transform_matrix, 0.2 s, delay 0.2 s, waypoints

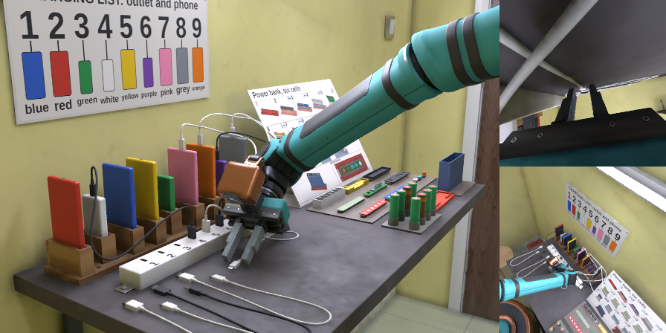R 590 175 17, -30 78 -55, -93 -36 0, 26. Base. Camera -55 753 384, 71 -67 -23, -69 -73 -1
matrix: 0.196 -0.934 -0.298 0.590 -0.515 -0.357 0.779 0.175 -0.835 0.001 -0.551 0.017; gripper: 0.026
base: 0.000 0.000 0.000

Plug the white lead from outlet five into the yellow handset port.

matrix: 0.196 -0.935 -0.296 0.590 -0.526 -0.355 0.773 0.174 -0.827 0.004 -0.562 0.017; gripper: 0.000
